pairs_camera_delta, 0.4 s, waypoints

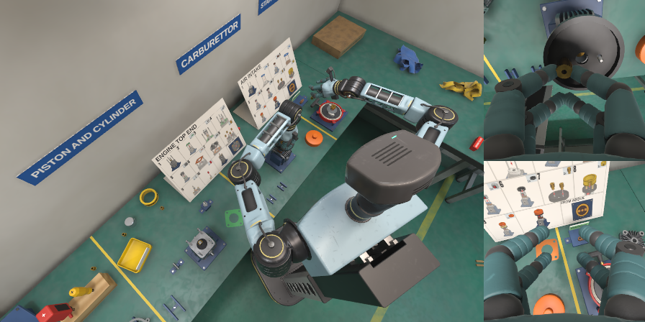R 353 -349 1165, -43 -25 87, 82 -51 26, 32, tips 19 -24 131, 19 24 131, -19 24 131, -19 -24 131. L 197 -71 1096, 8 52 85, 76 -58 29, 9, tips 18 12 130, 19 -13 131, -19 -5 128, -19 6 128. Base. Camera 1144, 0 -44 -90

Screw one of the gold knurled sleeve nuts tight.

R: position x=+0 y=-1 z=+1 grip=+1 thumb thumb_x=+0 thumb_y=+0 thumb_z=+0 index index_x=+0 index_y=+1 index_z=+0 middle middle_x=+0 middle_y=+0 middle_z=+0 ring ring_x=+0 ring_y=+0 ring_z=+0 | L: position x=-18 y=+1 z=-2 rotation rx=+0.2 ry=+25.9 rz=+52.6 grip=-9 thumb thumb_x=+0 thumb_y=-18 thumb_z=-9 index index_x=+0 index_y=+30 index_z=-17 middle middle_x=+0 middle_y=+21 middle_z=-13 ring ring_x=+0 ring_y=-21 ring_z=-13 | base forward=+0 left=+0 turn_left=+0.0
